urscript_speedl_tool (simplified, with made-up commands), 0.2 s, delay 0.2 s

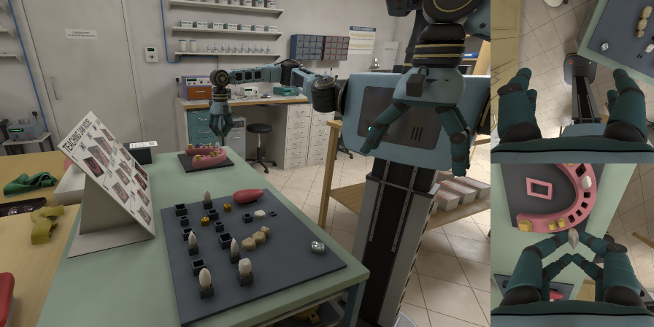R -99 278 1033, 0 100 -1, 82 0 57, 10, tips 18 -11 131, 19 15 131, -19 7 129, -19 -7 128. L 276 138 393, 0 100 0, -69 0 72, 112, tips 19 66 131, 19 -66 131, -19 -66 131, -19 66 131. Base. Camera 418, 0 37 93, 100 0 0

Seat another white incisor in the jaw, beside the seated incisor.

right: speedl(in_tool([0.050, 0.031, 0.042, 0.00, 0.00, 0.00]), a=5)
right: rq_move(255)
right: set_thumb([0.000, 0.000, 0.000])
right: set_index([0.000, 0.000, 0.000])
right: set_middle([0.000, 0.000, 0.000])
right: set_ring([0.000, 0.000, 0.000])
left: speedl(in_tool([0.000, 0.000, 0.000, 0.00, 0.00, 0.00]), a=5)
left: rq_move(0)
left: set_thumb([0.000, 0.000, 0.000])
left: set_index([0.000, 0.000, 0.000])
left: set_middle([0.000, 0.000, 0.000])
left: set_ring([0.000, 0.000, 0.000])
set_base([0.000, 0.000, 0.00])
